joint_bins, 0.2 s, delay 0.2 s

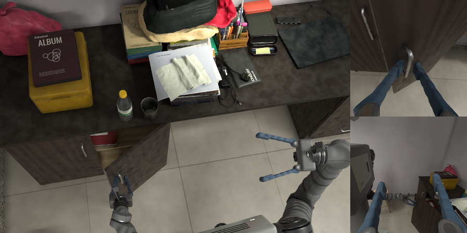R joints 20 26 42 138 -94 118 -65, 300 -227 1227, 20 98 -7, 96 -18 23, 124. L joints -10 -10 16 84 -143 29 -68, 514 234 590, 84 -12 -53, -13 -99 0, 26. Camera -16 195 2355, 41 -15 -90, -23 -97 5

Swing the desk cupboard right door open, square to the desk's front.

128 128 128 128 128 128 128 255 123 164 121 132 157 150 114 22
